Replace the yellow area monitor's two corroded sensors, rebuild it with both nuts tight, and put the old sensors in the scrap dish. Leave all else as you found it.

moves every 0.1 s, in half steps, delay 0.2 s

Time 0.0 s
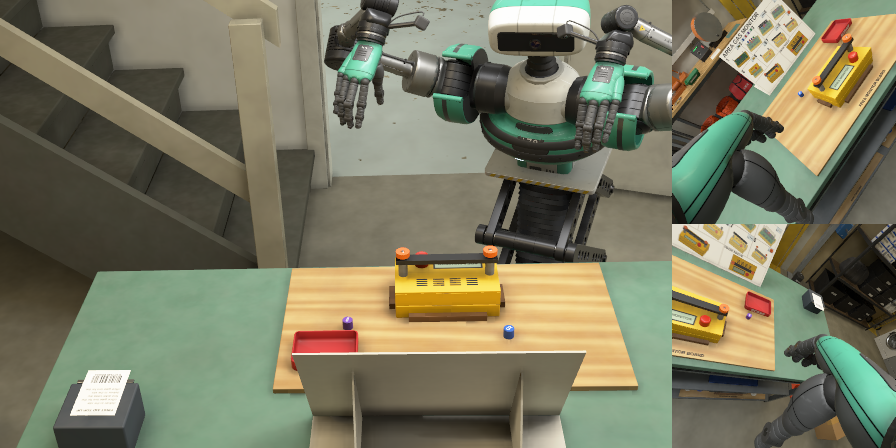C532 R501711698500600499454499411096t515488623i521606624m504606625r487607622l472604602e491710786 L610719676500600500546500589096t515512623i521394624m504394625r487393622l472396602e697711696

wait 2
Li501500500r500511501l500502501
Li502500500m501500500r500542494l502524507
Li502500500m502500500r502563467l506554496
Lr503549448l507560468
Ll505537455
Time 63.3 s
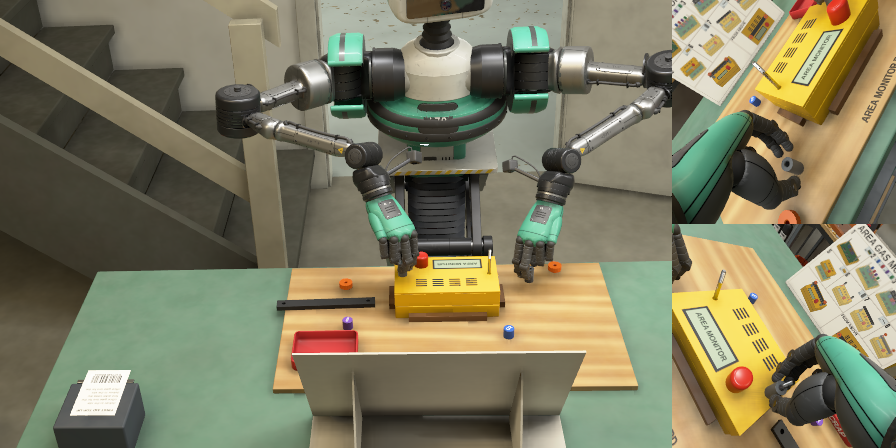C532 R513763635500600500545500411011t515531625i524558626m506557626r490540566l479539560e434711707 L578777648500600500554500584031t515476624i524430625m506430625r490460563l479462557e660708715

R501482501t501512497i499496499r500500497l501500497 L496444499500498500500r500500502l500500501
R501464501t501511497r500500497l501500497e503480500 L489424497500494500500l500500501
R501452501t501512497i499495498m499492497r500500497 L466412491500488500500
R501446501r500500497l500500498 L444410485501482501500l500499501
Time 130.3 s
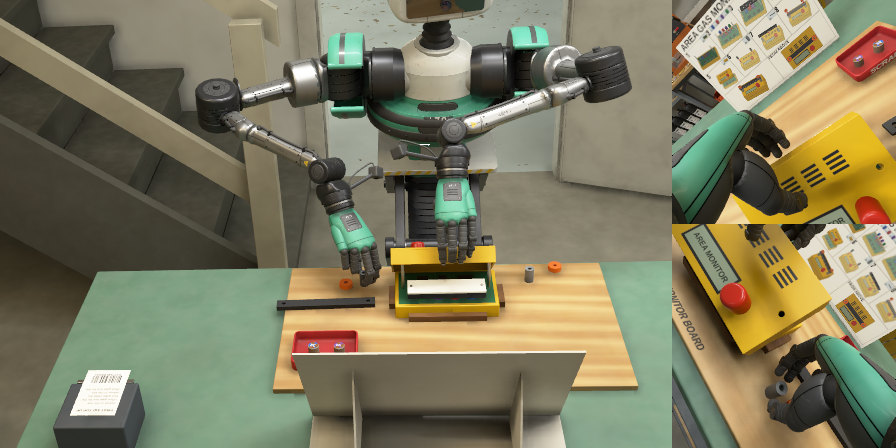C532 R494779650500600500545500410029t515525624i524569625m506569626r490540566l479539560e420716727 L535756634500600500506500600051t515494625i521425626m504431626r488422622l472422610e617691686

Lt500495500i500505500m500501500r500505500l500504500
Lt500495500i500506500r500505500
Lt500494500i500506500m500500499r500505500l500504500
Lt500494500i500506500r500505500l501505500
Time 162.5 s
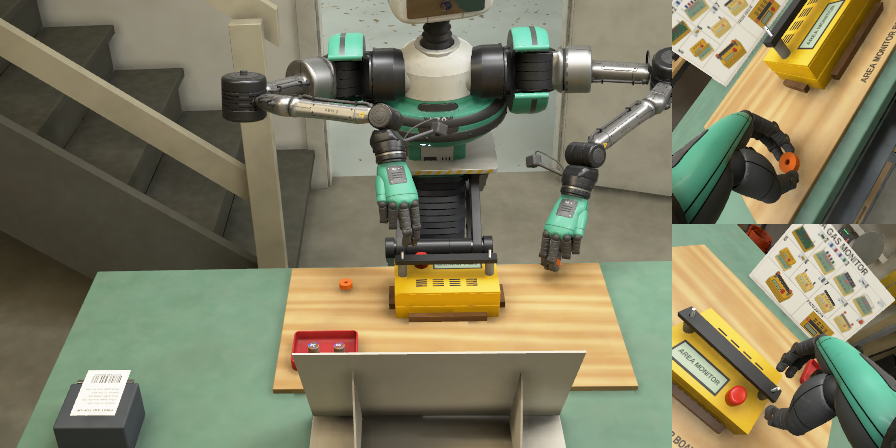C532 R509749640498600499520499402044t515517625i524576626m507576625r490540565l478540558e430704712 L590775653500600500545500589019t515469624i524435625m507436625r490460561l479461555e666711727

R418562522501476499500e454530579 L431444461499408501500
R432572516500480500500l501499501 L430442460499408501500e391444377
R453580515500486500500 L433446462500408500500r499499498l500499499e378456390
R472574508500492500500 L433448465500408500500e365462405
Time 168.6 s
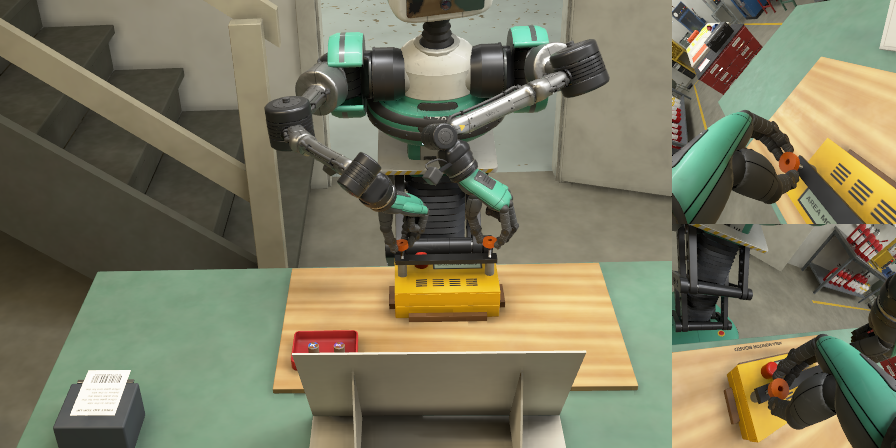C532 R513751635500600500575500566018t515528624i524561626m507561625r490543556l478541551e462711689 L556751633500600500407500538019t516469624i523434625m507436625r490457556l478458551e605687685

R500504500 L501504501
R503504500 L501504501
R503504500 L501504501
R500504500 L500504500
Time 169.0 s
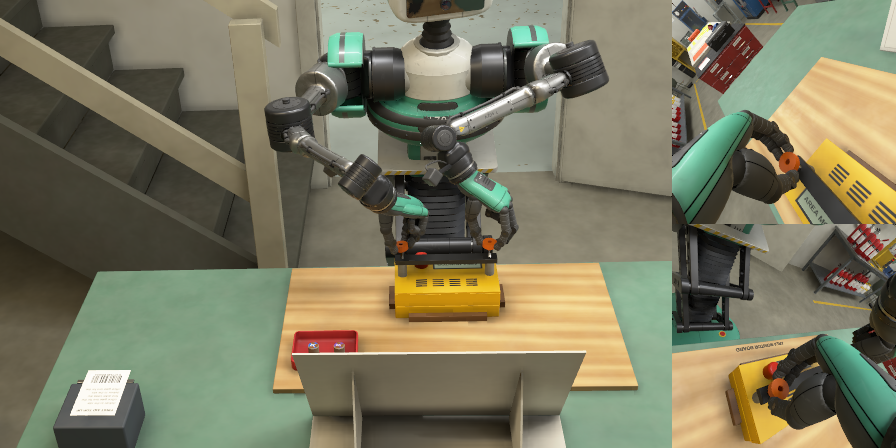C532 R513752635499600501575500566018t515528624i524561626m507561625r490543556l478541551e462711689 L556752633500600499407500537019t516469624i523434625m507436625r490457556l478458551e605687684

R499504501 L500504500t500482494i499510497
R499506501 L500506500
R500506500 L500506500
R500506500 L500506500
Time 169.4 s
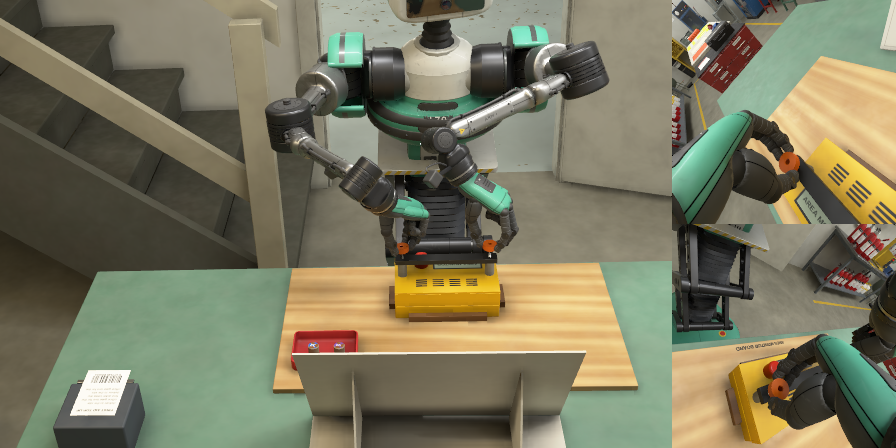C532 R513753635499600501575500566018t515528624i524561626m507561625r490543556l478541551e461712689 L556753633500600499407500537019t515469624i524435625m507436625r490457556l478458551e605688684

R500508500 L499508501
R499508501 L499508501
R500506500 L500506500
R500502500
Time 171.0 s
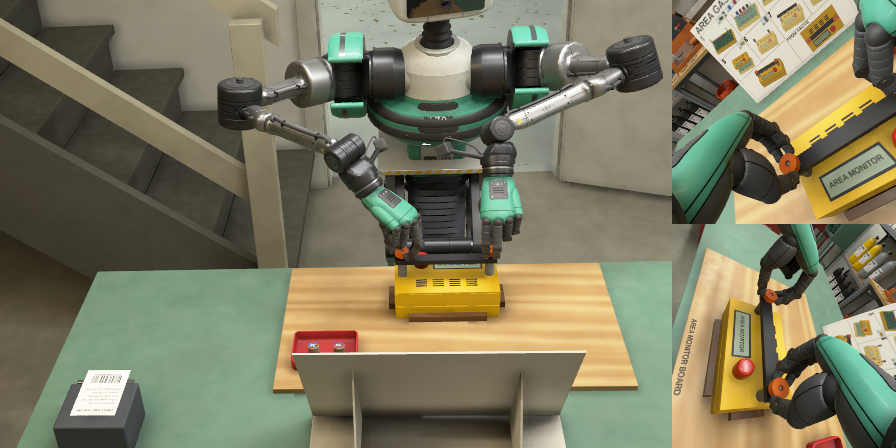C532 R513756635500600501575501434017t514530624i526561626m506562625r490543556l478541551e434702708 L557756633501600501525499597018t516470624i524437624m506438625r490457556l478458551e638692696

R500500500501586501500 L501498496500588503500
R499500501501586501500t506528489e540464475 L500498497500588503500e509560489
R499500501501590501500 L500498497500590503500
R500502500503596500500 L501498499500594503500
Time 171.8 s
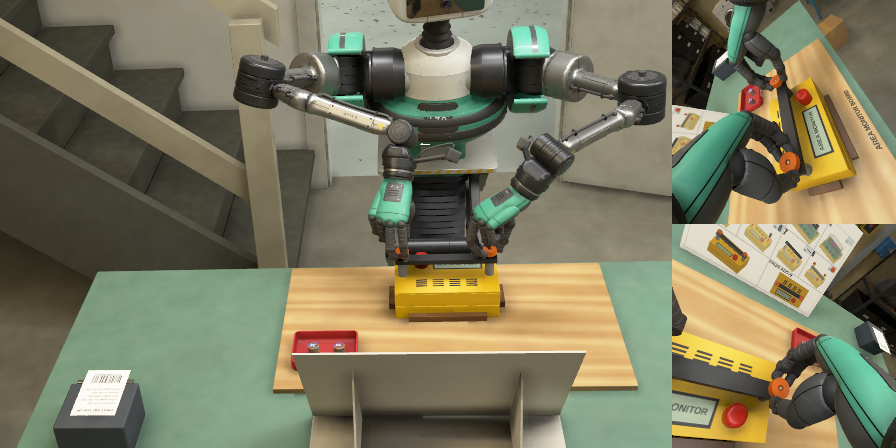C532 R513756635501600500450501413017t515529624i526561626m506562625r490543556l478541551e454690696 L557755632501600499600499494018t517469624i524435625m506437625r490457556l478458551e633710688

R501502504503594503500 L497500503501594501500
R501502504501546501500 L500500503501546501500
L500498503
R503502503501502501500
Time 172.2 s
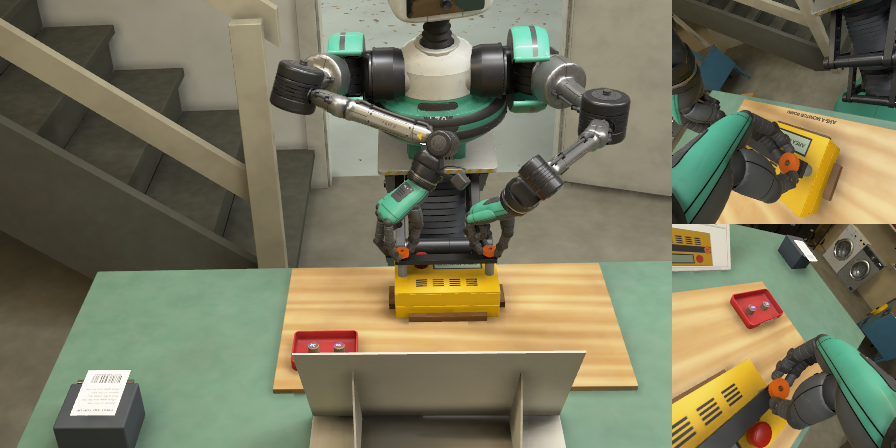C532 R512755634500600500404500470017t514529624i525560626m506562625r490543556l478541551e469693690 L556755632499600500569501428018t515469624i524436625m506437625r490457556l478458551e615712681

L500500503500500497500
hold
Rt506529489i495482493m500488495
R500498500500500500500 L500498500500500500500
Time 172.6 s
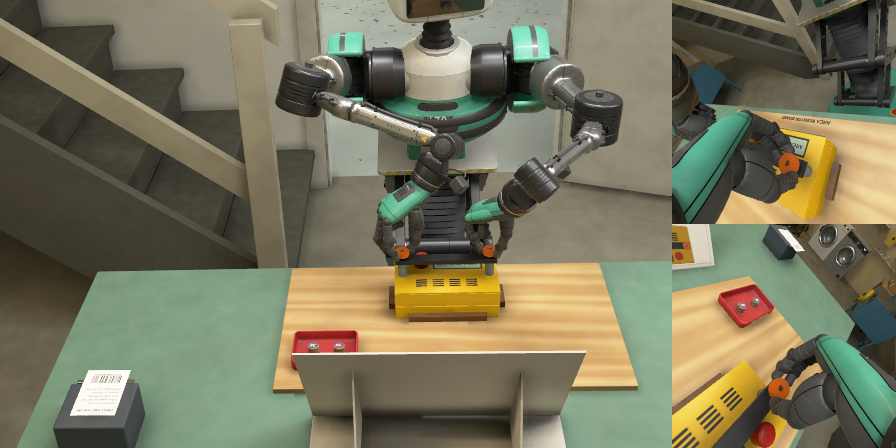C532 R512755635500600500404500473017t514529624i525560626m506561625r490543556l478541551e469693690 L557755632500600500568500427018t514469624i524436625m506437625r490457556l478458551e614712681

hold
hold
R501500501
Rt503518494i498489496m500493497 Lt502483495i498508498m500507497
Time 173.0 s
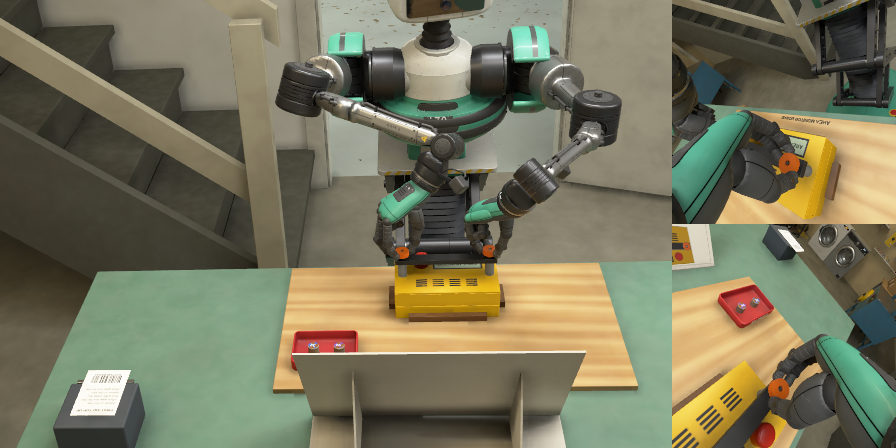C532 R512755634500600500404499473018t516528624i524561626m506561625r490543556l478541551e469693690 L557755632500600500568501427018t514469624i524436625m506437625r490457556l478458551e614712681

R503502503501498499500t500503500i500498500m500499500 L500498503500498500500t500497500i500501500m500501500
R503502503501480499500t500499500i500501500m500501500e493478510 L500498503499478499500t500501500i500499500m500499500
R501502501500434500500t500499500i500501500m500501500 L501498501499434499500t500501500i500498500m500498500
R501500501497396500500t500498500i499501500m500502500 L503498500500398500500t500501500i500498500m500498500e606498539
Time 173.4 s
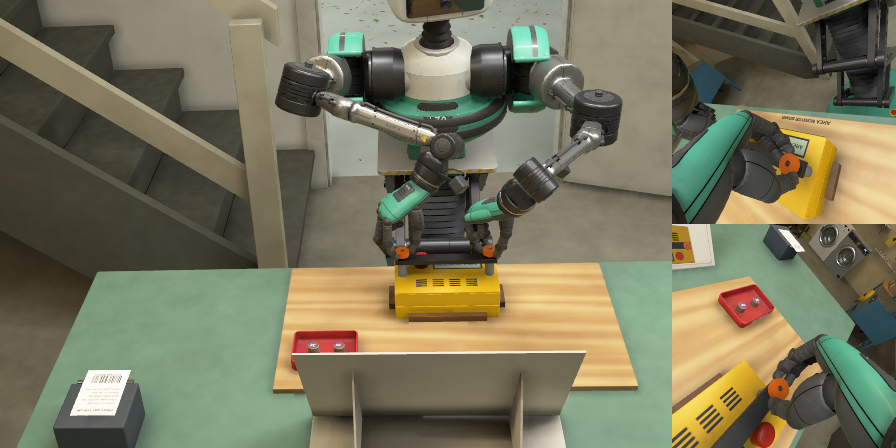C532 R512755635500600500406500467020t516527625i524563626m506562625r490543556l478541551e469691691 L556755632500600500572500431021t514471625i524435625m506436625r490457556l478458551e616712681

R501498501497382500500t500498500i500502500m500502500 L503498500500382500500t501501500i500498500m500498500
R500496500497384500500t500495500i500507499m500506500r500498502l500499501 L501498499500382500500t501505500i500496500m500496500r500502502l500501502
R499496501497394500500t499498500m500506500r500499504l500499503e415516547 L500498497499392501500t501504500i499495500r500501504l500501503e569464550
R499498501497402500500i500504499m500504500r500497505l501497504 L500498500497400503500i499497500m500498500r500503504l501502506
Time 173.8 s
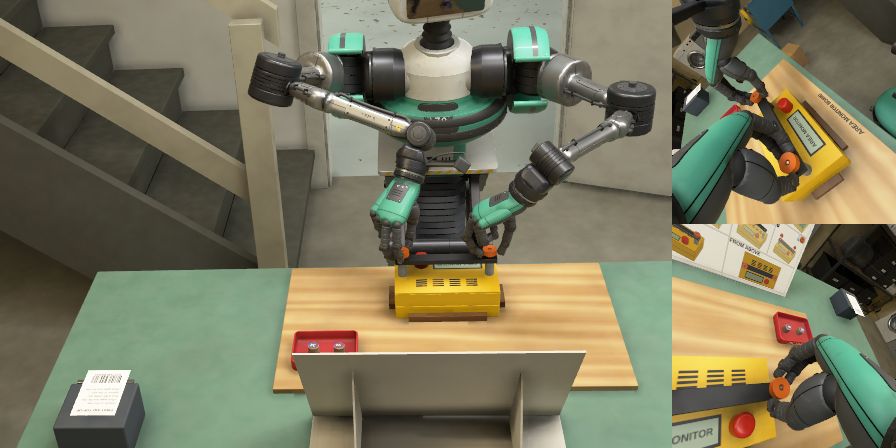C532 R513756635500600501459500409027t516524625i524567626m506566625r490542556l478541551e450690699 L557755632502600500600498504027t514474625i525432625m506432626r490457556l478458551e637710691

R497496500497406500500i500500499m500501500r500499506l501499505e437522542 L500498500497404503500i500501500r500501506l501501504
R496498499499410499500t500501500i500499500m500499500 L500500500499408501500i500502500r500500504l500500503
R497498497499414499500r500501503l500500502e476518518 L499498499499410501500r500500504l500500502e494456506
R497498497499416499500r500500502l500500502 L499500499499412501500e477450497
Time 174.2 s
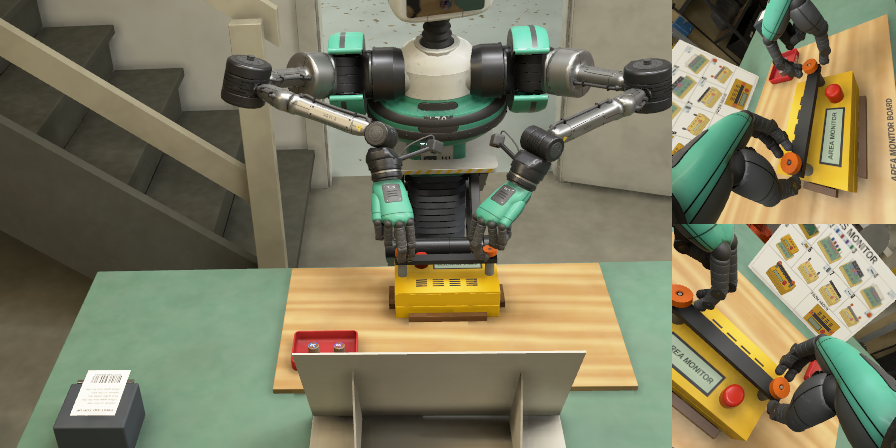C532 R513756635499600500529501404031t515524625i524570625m506570625r490540563l479539557e437695707 L557755632500600501573499569031t515476625i524430625m506430626r490459563l478460557e644701697

R497498497497416497500r500500502 L501498499499414499500r500500502
R499498496499414499500l500500502e496568484 L500498500499412499500l500500501
R497500497500408500500r500500501e510582473 L500500500499406499500r500500501
R499504499500402500500 L499500499499400499500
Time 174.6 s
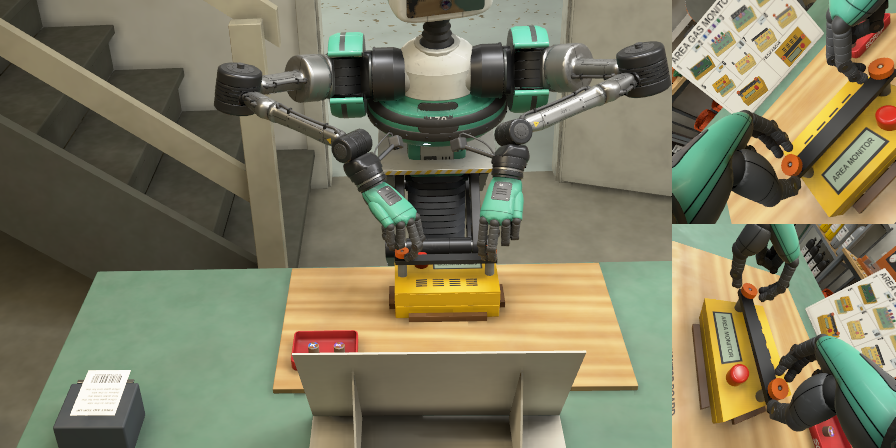C532 R513755635499600499581500441030t515524625i524570625m506569625r490541565l479539559e434703707 L557755633499600501516500599031t515476625i524431625m506430626r490460565l478460558e637693695

R500502500500394500500 L499496499501392499500l501501501
R503504503500386500500 L500502503501386499500t500499499e397492461
R503500500500380500500e598510437 L500500503501382499500
R503502503499384501500 L500500503501384499500e398504473
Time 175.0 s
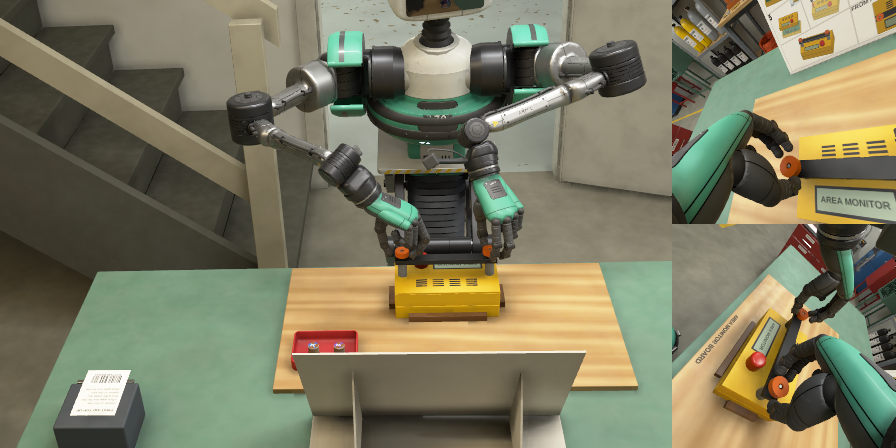C532 R513756635500600499599500515030t515524625i524570625m506569625r490540566l478539560e445713697 L557755632499600500442499581031t515476625i524431625m506430626r490460566l479461560e620689687

R503498503499424501500 L499498504503424497500
R501498504501470501500 L499498504503470497500
hold
hold
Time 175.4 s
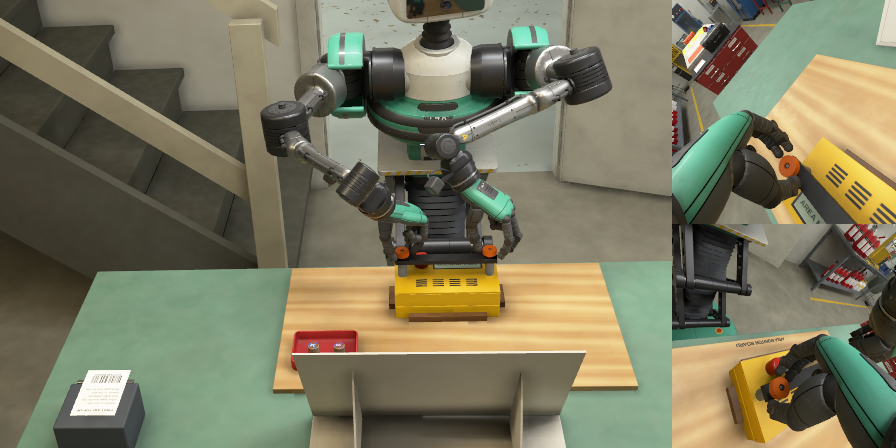C532 R513756635501600500575499566030t515524625i524570625m506569625r490540566l478539560e460713689 L557755632500600500407500537030t515476624i524431625m506430626r490460566l479461560e606690683

R501500499500502503500t500503500i500498500m500498500 L500500500500502500500t500499500i500502500m501503500
R501500499t500506500i500495500m500496500 Lt500496500i500505500m501505500
R501500501500502500500t500506500i500495500m500496500 L500500500500502500500m500506500
R501498501500512500500t500501500i500495500m500496500 L501498501499512499500t500496500i500505500m500505500
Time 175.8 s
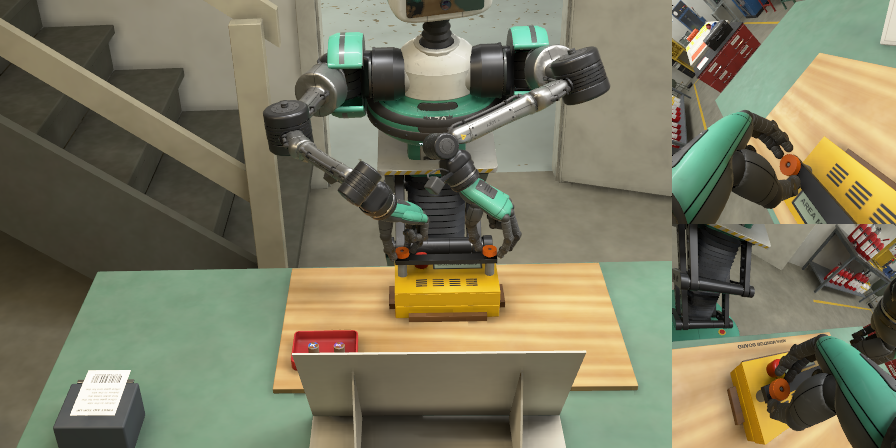C532 R513756635500600500576500565028t515526625i524569625m506568625r490540566l478539560e461713689 L557755632500600500407500538028t515475624i524432625m506432626r490460566l479461560e606690683

R500498500500552500500t500504499i500499500m500499500 L500498500499552499500t500498500i500501500m500501499
R499498499500594500500t501513496i499496498m500496498r500500499l501500499e408498546 L501498499500594500500t501488497i499504498m500505497r500500498l500500498e573480523
R497496500501614499500t502523492i498491496m500492496r500500497l501500497 L501498499500614500500t502477492i498509496m499510495r500500497l500500497
R499494501501618499500t503527490i498486495m499488495 L503498500499618499500t501473490i498511496m499511495r500500497l501500497e603502537
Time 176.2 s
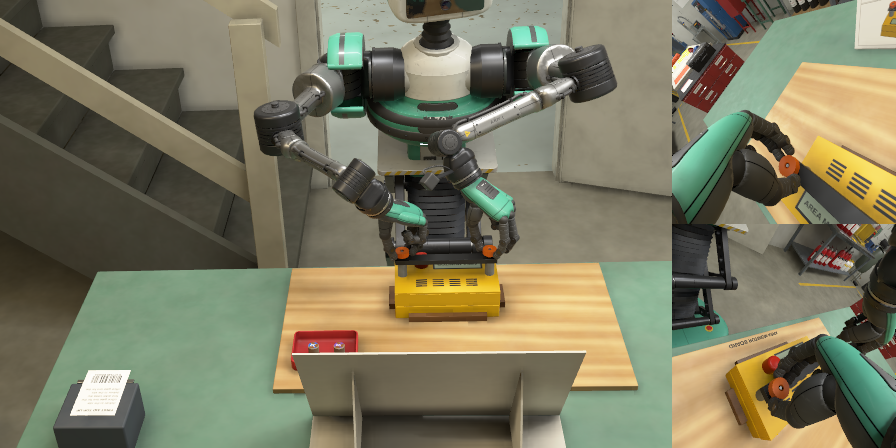C532 R513756635499600500594501534021t515529624i524565625m506565625r490540566l479539559e450713694 L557755632500600500427500569021t516473624i523437625m506436625r490460566l479461559e614688686

R500494500500612497500r500500497l501500497 L504498499497610500500i499509497r500500497l501499497
R501494499499602496500i498485496m500487495r500500497e451464548 L506498497499602501500t499474490i499510497m500512495r500500497e584518538
R501494499500596497500l500500498 L506498497500596500500r500500497l500500498
R501494499500592497500r500500497l500500498 L506498497500594500500t498475491r500500497l500500498
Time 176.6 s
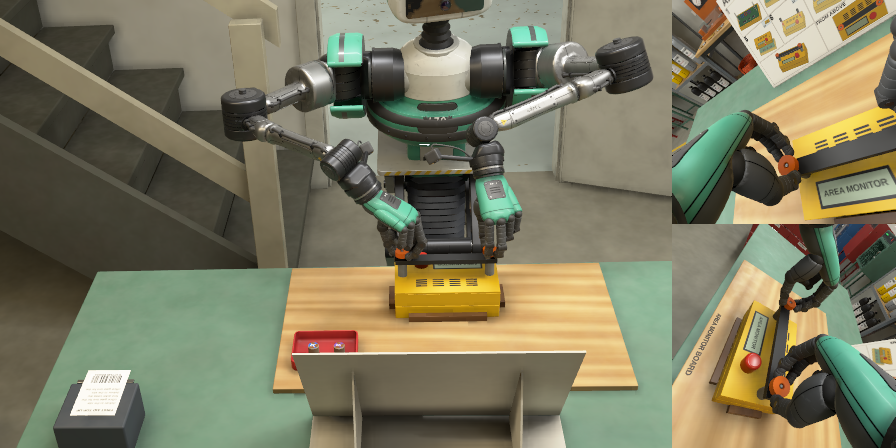C532 R513756635499600501589501454018t514531624i524564625m506564625r490540562l480539556e435709705 L556756633500600500501500600018t518471624i523438624m506437624r490460561l479460555e633690693

R501496501501590499500 L506498497500592500500
R503496500501588499500i497486495r500501497l500501498 L504498496499590501500t497475491r500499497l500499498e530532513
R501496499501588499500 L506498494500588503500
R501498499500588500500 L504498496501588501500e503550489
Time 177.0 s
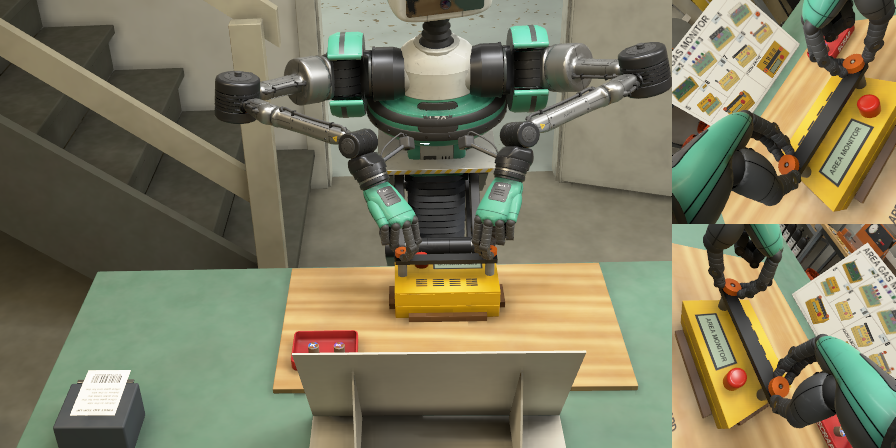C532 R513756635500600501541501409018t514531624i524564625m507564625r491540559l479539553e435702707 L556755633501600500564499577018t518470624i524438624m506437625r490460558l479460553e642697697

R501498499501592501500t505525490r499501498l500501499 L504498496501592501500t496475491r499499499l500499499e492580477
R501500499503598500500 L504500496501598501500e469582466
R501500499503606500500 L504500496501606501500
R500502500503614500500t504526490r500502499l500501499 L503500497501614501500r500498499
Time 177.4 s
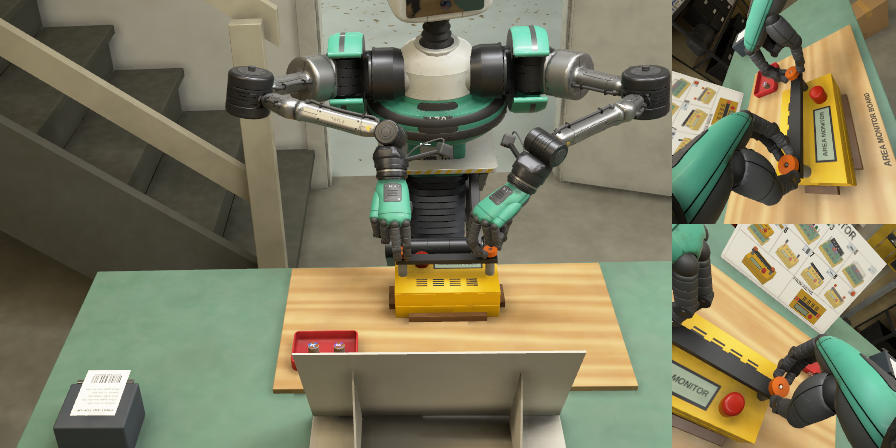C532 R513756635500600500474500404018t515530624i524564625m507563625r490542556l478541552e445697700 L556755633501600500598499520018t517470624i524438624m506436625r490459557l478459551e640711693

R500504500504620501500 L500502497501620501500
R501504501506620500500e606484463 L499502499501620501500e382494451
R501502501503586500500e581468483 L497500500501586501500
R500500500501538501500 L496498499501538501500
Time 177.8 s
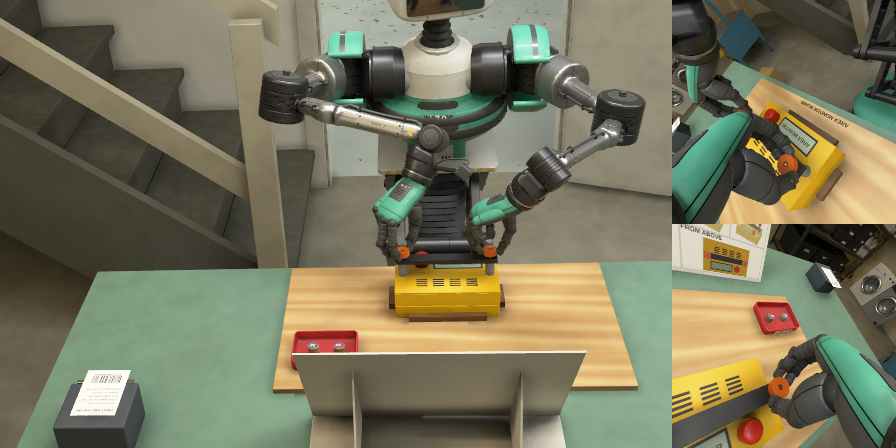C532 R513756635500600500410500457018t515530624i524563625m507563624r490543556l478542551e465696690 L557755633500600499579499439018t515470624i524438624m506435625r490457556l478458551e620714682

hold
hold
R500500500501498499500t503524492i498488496m499490496 L497498500t499478492m499513495
R500500500501490499500t501511497i499495498m500496498e497480508 L499498499500490500500t499490497i499504499m500506498
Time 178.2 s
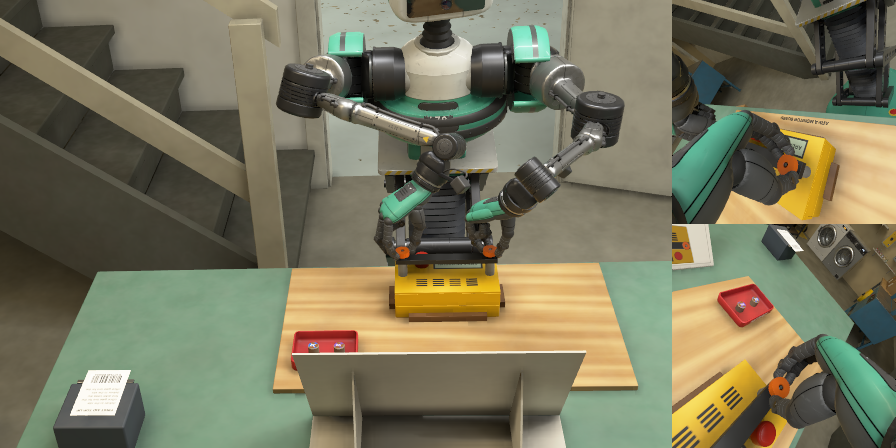C532 R513755635499600499404499473018t515530624i524563625m507563624r490543556l478542551e469693690 L557755633500600500568500427018t515470624i524438624m506435625r490457556l478458551e615713681

R499498499500448500500t500499500i500501500m501500500e469464522 L499498499499448499500t500501500i500499500m501500500
R499498499500406500500m500501500 L499498499500404497500i500499500m500499500
R500498500500384500500t500499500i500502500m500502500 L500498497500382500500t500501500i500499500m500499500e610492549
R500498500497382500500t500499500i500502500m500502500 L499500496499380501500t500502500i500499500m499499500
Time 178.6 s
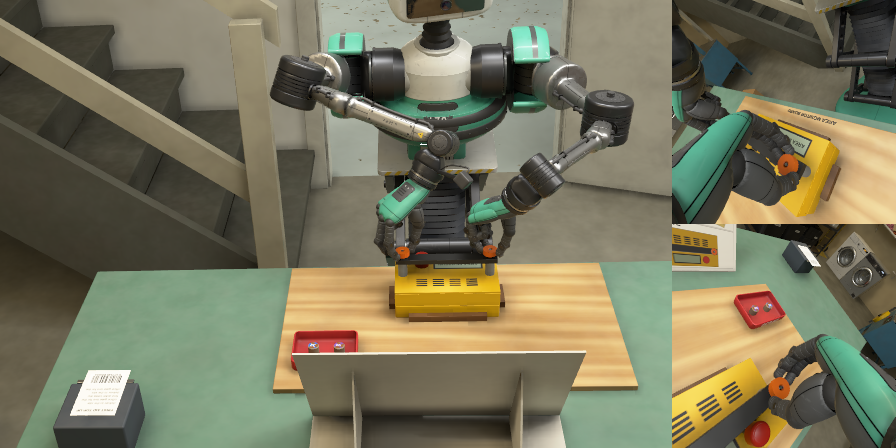C532 R513755635500600500420500440022t515527625i524565625m507564625r490543556l478542551e462689693 L557755633501600499589499455022t515471624i524436625m507433626r490457556l478458551e626714684

R499498499497390500500t499497500i500504500m500504500 L500498497500388503500t500504500i500498500m500497500
R499498499499400499500t499497499 L500498497500396503500t500503500i499498499m500497499e552466542
R500498500499404499500i500501500m500502500 L501498499500402503500m500499499
R499498501499406499500t500499500r500499502l500499501 L500498500499406501500
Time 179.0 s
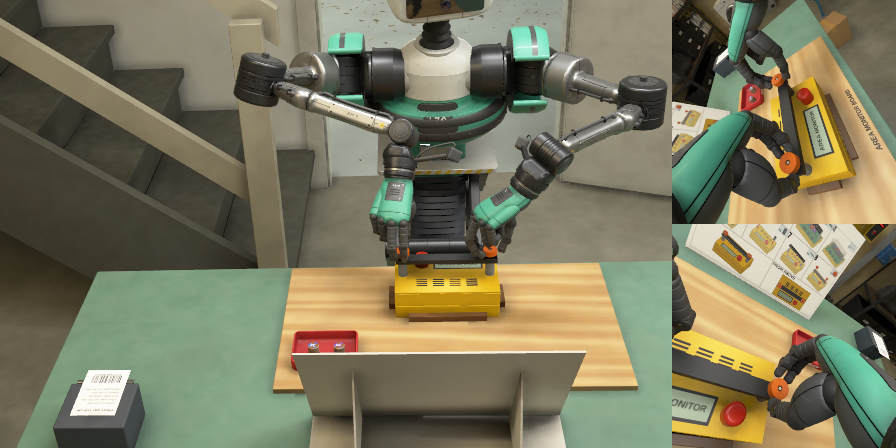C532 R513756635499600501489501401028t515525624i524568625m506568625r490543556l478542551e444692703 L557755632501600500594499535028t515474624i524433625m507431625r490457556l478458551e642709694

R497500500499408499500i500501500r500498506l501498505 L499502501499408501500m500501500
R497498497499412499500i500501500m500501500r500498504l500499504 L499498499499410501500i500501500
R497500497499414499500r500497504l501498504 L499500499500412500500t500501500r500501501l500500501
R500500497499414499500r500498504l501498503 L500500500499410499500i500500501r500502504
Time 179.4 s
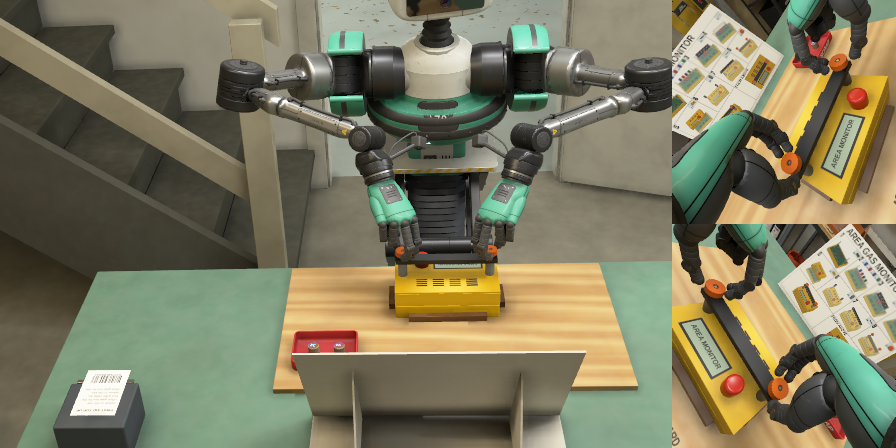C532 R513755635498600500555501416030t515524624i524569625m507569625r490541560l478540555e435698708 L557755632500600500551500586028t515475624i524432624m506431625r490457556l478458551e643702697

R500500497499410499500l501499503e510566476 L500498500499406499500i500499501r500501503l501502505
R499500499499404499500 L499498501500402500500i500498501r500501506l500501503
R497504500501396499500r500500502l500500501 L499502501501394499500l501503504e413484457
R500500500500386500500l500500501 L497500500501386499500r500500503l501502503
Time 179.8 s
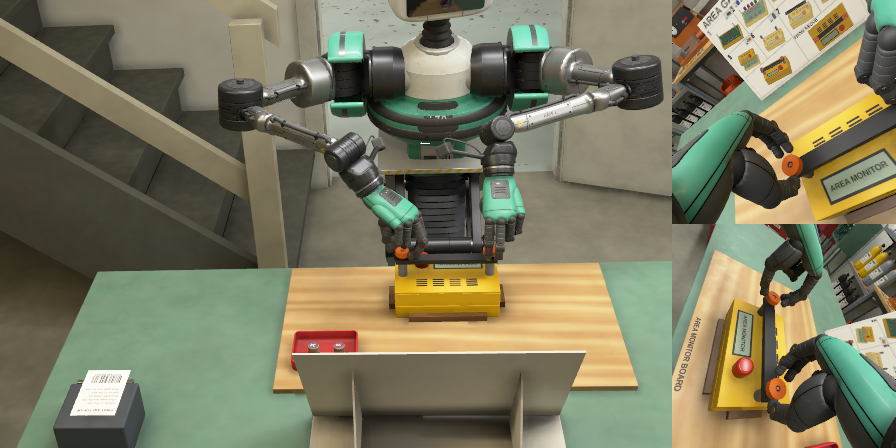C532 R513756635499600500592501461030t515524624i524569625m507569625r490539564l479539558e435706706 L557755632499600500493500600029t515476624i524432625m507431625r490458559l479460554e636699692

R503502503500380500500r500501501 L497500503501382499500r500500502l501501502e390490462
R504504504500382500500r500501501 L497502506503382497500r500500502e386466477
R504502504501416501500 L499498504503414497500l500499501e412460493
R503498503501462501500l500500501 L499496504501462499500
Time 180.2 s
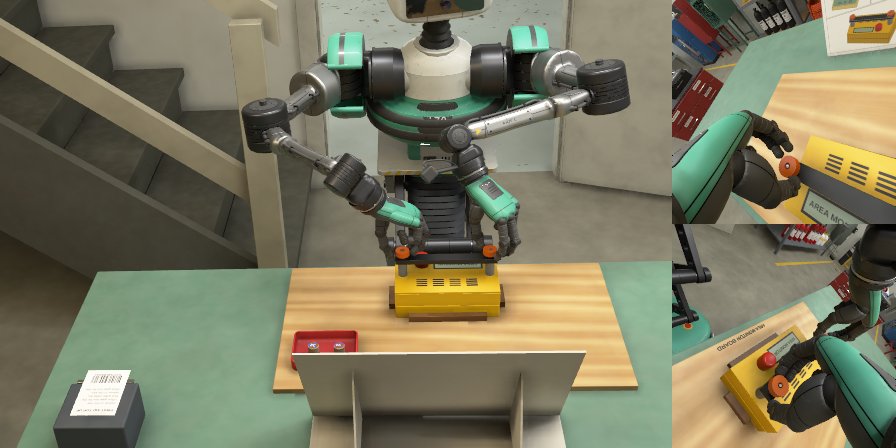C532 R513756635501600499585500552030t515524624i524569625m507569625r490540566l479539559e455713691 L557756632499600500415500553030t515476624i524431625m507431625r490459564l479462558e611695683

Lr500501501l500500501
Ll500500501
Rt500501500 L500498500i500501500
R501500501t500505500i500496500m500496500 Lt500496500i500505500m500504500
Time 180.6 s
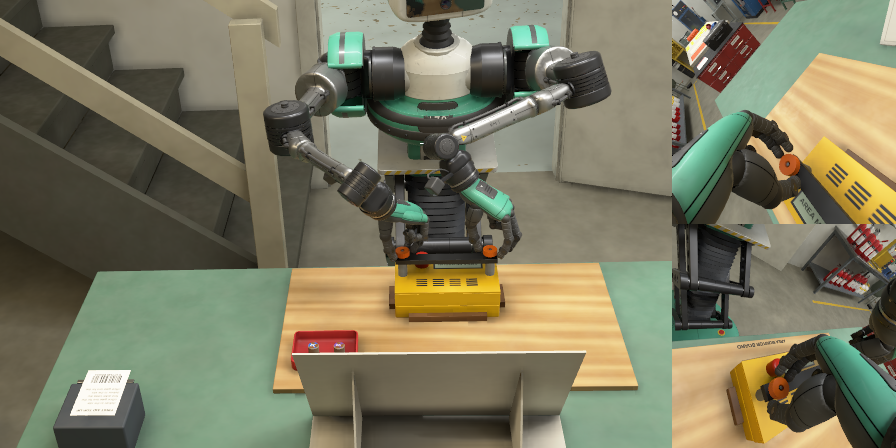C532 R513755635501600500575499566030t515524624i524569625m507569625r490540566l479539560e461713689 L557755632500600500407500538030t515476624i524431625m507431625r490460566l479461559e606692683

R503500503499502501500 Le499490504
Rt500505500i500496500m500496500 L501498501500502500500i500505500m500504500
R500500503500504500500t500499500i500496500m500496500 L501498501500504500500t500501500i500502500e497482506
R500498500501538501500t500504499i500499500m500499500 L501498499500538500500t501491498i499505499m500503499r500500499l500500499e522478512
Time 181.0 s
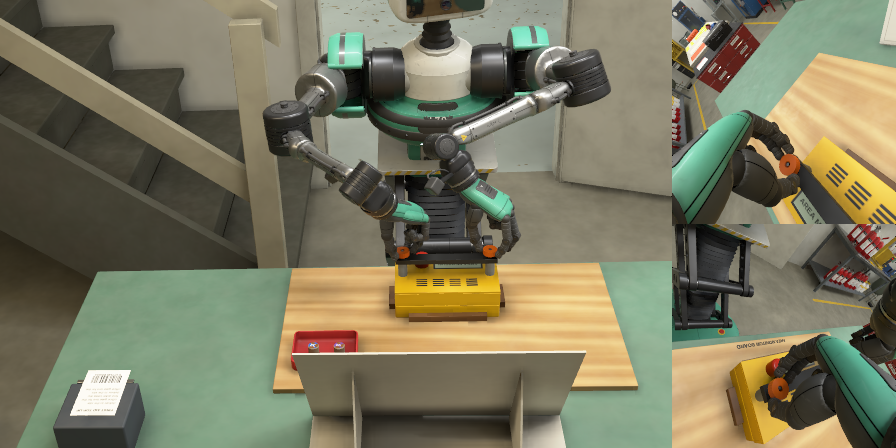C532 R513756635500600500576500565023t515527625i524565625m507565625r490540566l479539560e460714689 L557755632500600500408500538023t515473624i524436626m506435625r490460566l479461559e606691683

R500498500501584501500t501514496i499495498m499496498r500500498l500501498e419498540 L501498499499584499500t502483495i499508497m499506497r500500497l501500497
R497498500501612499500t503525492i498491497m499492496r500500497l501500497 L501498501499610499500t502479494i499508497m499507497
R497494500500618497500t505527490i498488496m499489495r500500497l501501497 L503496500500618500500t501477493i499509497m500508497r500500497l501499497
R501496501500612497500i498486496r500500497l501501497e423476561 L504498499500614500500t500476492i498510497m500509497r500500497
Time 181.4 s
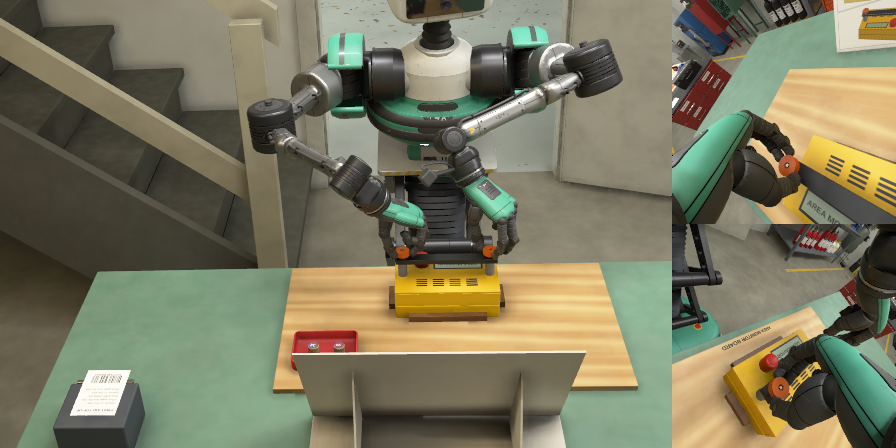C532 R513756635498600500598502519019t513530624i524565625m506564624r490540564l479539558e447713696 L557755632501600500438500579019t517472624i524438625m506437624r490460563l479461557e617687687

R501494501500604497500t505524491i498484495m500487495r500500497 L506498497499604501500t500475491i498511496m500509496r500500497l500500498
R503494500500598497500m500488496r500500497l500500498 L506498497499598501500r500500497l500500498
R503496500500594497500r500500497l500500498 L504498496499594501500r500500497l500500498e565530532
R504496501500592497500 L503498497499594501500t499475491l500499498
